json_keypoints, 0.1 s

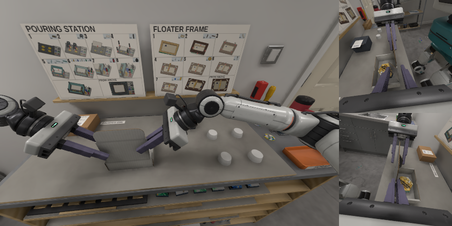R 414 26 973, 10 76 -64, 99 -13 1, 6. L 429 140 972, -10 -76 -65, -99 13 0, 39. Base. Head -12 35. Camera 156 -18 1290, 80 -16 -58, -20 -98 0
{"right": {"points": [401.6, -64.5, 1050.0, 400.8, 28.0, 972.6, 426.6, 24.7, 972.7]}, "left": {"points": [440.7, 230.8, 1049.3, 400.1, 143.7, 971.7, 458.2, 136.3, 971.8]}, "base": [0.0, 0.0, 0.000], "head": [-0.201, 0.619]}

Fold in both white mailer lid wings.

{"right": {"points": [402.0, -64.0, 1050.1, 404.0, 28.2, 972.6, 424.1, 25.6, 972.8]}, "left": {"points": [440.2, 227.1, 1049.1, 418.5, 137.4, 971.7, 438.3, 134.8, 971.7]}, "base": [0.0, 0.1, 0.000], "head": [-0.200, 0.619]}
